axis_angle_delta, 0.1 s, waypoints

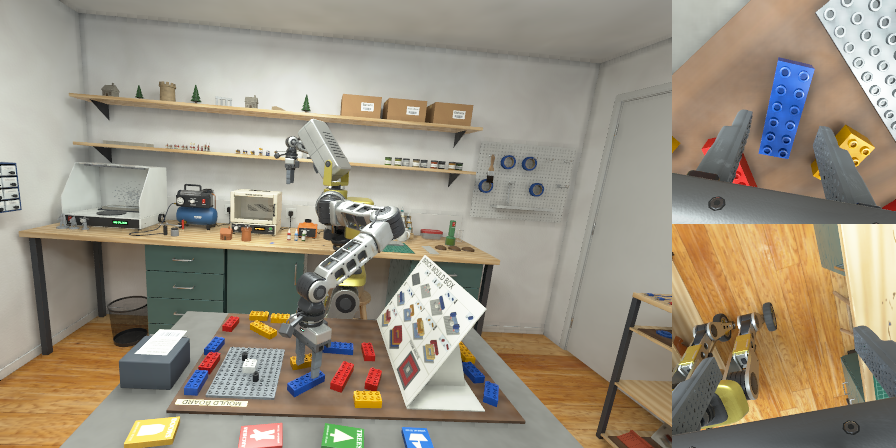R 297 -358 1283, 0 0 -100, 0 -100 0, 110. L 71 635 885, 0 0 -100, 67 -74 0, 52. Base. Camera 23 1321 1379, 0 -98 -18, -100 -2 7

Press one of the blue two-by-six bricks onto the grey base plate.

right position: 0.0 0.0 0.0
left position: 0.1 0.0 0.0; rotation: 0.14 -0.37 -0.92 0.2
base: 0.0 0.0 0.0
